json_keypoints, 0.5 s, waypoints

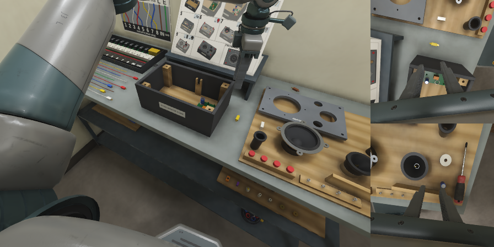R 476 -455 913, 0 1 -100, -17 -99 -1, 36. L 650 20 980, 0 0 -100, -98 -20 0, 42. Base. Camera 127 24 1329, 60 22 -77, 34 -94 0
{"right": {"points": [475.8, -455.6, 1033.0, 480.4, -427.1, 913.2, 471.1, -482.2, 912.8]}, "left": {"points": [649.5, 19.9, 1099.9, 619.5, 13.6, 979.8, 679.9, 25.9, 979.9]}, "base": [0.0, 0.0, 0.000]}

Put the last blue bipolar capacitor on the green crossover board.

{"right": {"points": [466.0, -490.4, 997.6, 470.4, -462.8, 877.6, 461.4, -518.0, 877.6]}, "left": {"points": [650.0, 20.1, 1099.5, 619.2, 22.9, 979.5, 680.6, 17.6, 979.4]}, "base": [0.2, -0.6, 0.000]}
